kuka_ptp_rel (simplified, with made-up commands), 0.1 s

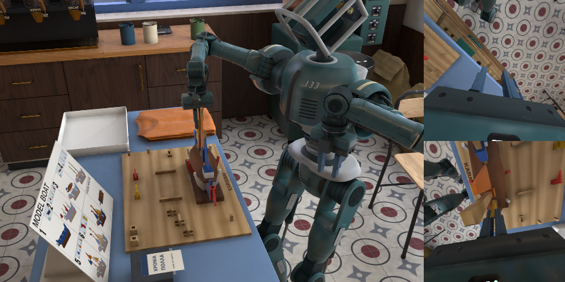R joints 111 70 -106 127 -80 84 -13, 357 -257 1072, 3 9 -100, 94 -35 0, 5. L joints 114 82 -85 137 -66 107 -106, 270 299 1153, -1 0 -100, -26 96 0, 32. Torso joints 465. Base. Camera 1048 955 1809, -45 -74 -50, -85 53 -1

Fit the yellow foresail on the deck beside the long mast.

R: PTP_REL {A1 -0.15, A2 0.01, A3 -0.06, A4 0.02, A5 -0.16, A6 -0.13, A7 0.01}
R: GRIP(0.4)
